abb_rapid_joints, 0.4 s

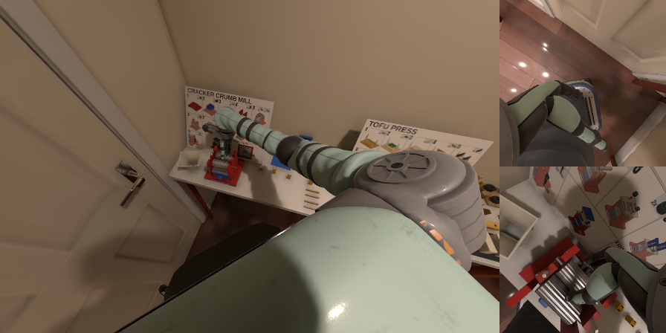R joints 45 18 -29 53 73 -104 96, 507 -148 942, -47 44 -76, 60 -47 -64, 46, tips 12 10 105, 17 67 106, 3 68 106. L joints -7 9 -22 32 91 -17 68, 160 205 618, 53 -68 -51, 27 -43 86, 81, tips 13 10 103, 18 -89 104, 3 -90 105. Torso joints 443. Base. Head -29 57. Camera 53 -33 1562, 47 -26 -84, -48 -88 0
T_ROB_R: MoveAbsJ [44.6,17.5,-29.4,53.3,72.6,-104.0,95.5], vmax, fine, tool0;
T_ROB_R: g_MoveTo 45.5;
T_ROB_R: Set_thumb [12.3,9.7,104.7];
T_ROB_R: Set_index [17.5,67.5,105.5];
T_ROB_R: Set_middle [3.1,68.1,105.8];
T_ROB_L: MoveAbsJ [-7.1,9.0,-22.1,31.7,91.3,-17.4,68.4], vmax, fine, tool0;
T_ROB_L: g_MoveTo 80.6;
T_ROB_L: Set_thumb [12.7,10.4,103.3];
T_ROB_L: Set_index [17.8,-89.1,104.2];
T_ROB_L: Set_middle [3.4,-89.6,105.2];
Set_torso [443.3];
Set_base [0.0,0.0,0.0];
Set_head [-28.6,57.2];

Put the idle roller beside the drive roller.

T_ROB_R: MoveAbsJ [45.6,18.1,-28.7,53.1,73.6,-105.3,95.5], vmax, fine, tool0;
T_ROB_R: g_MoveTo 40.9;
T_ROB_R: Set_thumb [13.1,14.1,104.5];
T_ROB_R: Set_index [17.5,64.9,105.5];
T_ROB_R: Set_middle [3.2,65.1,105.8];
T_ROB_L: MoveAbsJ [-7.1,9.0,-22.1,31.8,91.3,-17.4,68.4], vmax, fine, tool0;
T_ROB_L: Set_thumb [12.7,10.3,103.3];
